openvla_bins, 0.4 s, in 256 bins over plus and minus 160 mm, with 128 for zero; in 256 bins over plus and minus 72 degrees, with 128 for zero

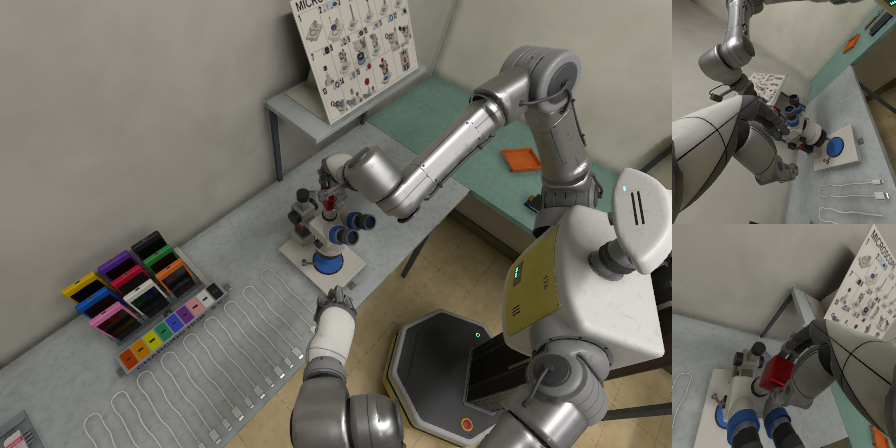R -10 -71 805, -10 50 86, -34 -83 45, 45, tips 13 19 134, 26 79 135, 7 81 135, -11 47 60. L -17 183 667, -27 3 96, -39 91 -14, 48, tips 13 -19 134, 25 -83 135, 7 -83 135, -11 -44 71. Base. Camera 995, 7 -55 -83

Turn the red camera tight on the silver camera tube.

128 129 128 131 110 99 150 127 121 128 127 139 128 128 137 128 128 126 133 128 128 128 128 128 128 117 128 128 128 128 128 128 128 128 128 128 128 128 128 128 128
